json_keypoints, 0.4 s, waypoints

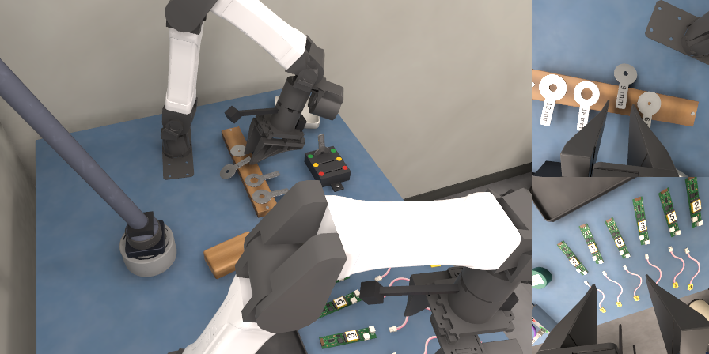R 397 -293 121, -1 2 -100, 3 100 2, 75. L 225 203 44, -35 -6 -93, -18 98 0, 34. Camera 138 -543 740, 11 69 -71, 99 -16 0
{"right": {"points": [398.7, -295.6, 240.9, 395.9, -340.1, 119.8, 399.0, -245.2, 122.0]}, "left": {"points": [267.6, 210.9, 156.0, 220.2, 229.5, 44.1, 229.9, 176.8, 44.1]}}

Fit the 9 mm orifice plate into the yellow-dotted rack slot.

{"right": {"points": [398.7, -295.5, 240.9, 395.9, -340.0, 119.8, 398.9, -245.1, 122.0]}, "left": {"points": [264.9, 210.3, 147.3, 216.0, 229.6, 36.2, 225.3, 177.0, 35.8]}}
